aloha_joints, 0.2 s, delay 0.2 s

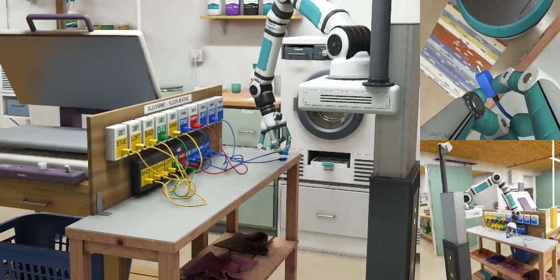R joints 38 53 105 -11 46 -10, 348 -269 73, -40 14 -91, 86 -29 -43, 39, tips 0 28 100, 12 0 143, 16 22 108, -16 22 108, -12 -1 143. Torso joints 831. Base. Camera -345 2102 562, 38 -91 -18, -92 -38 0
[0.663, 0.929, 1.832, -0.194, 0.806, -0.171, 0.25, 0.000, 0.028, 0.100, 0.012, 0.000, 0.143, 0.016, 0.022, 0.108, -0.016, 0.022, 0.108, -0.012, -0.001, 0.143, 0.831, 0.000, 0.000, 0.000]

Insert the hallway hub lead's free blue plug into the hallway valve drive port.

[0.757, 0.937, 1.714, -0.068, 0.925, -0.077, 0.24, 0.000, 0.028, 0.100, -0.004, 0.002, 0.132, 0.016, 0.022, 0.108, -0.016, 0.022, 0.108, 0.003, -0.001, 0.134, 0.831, 0.000, 0.000, 0.000]
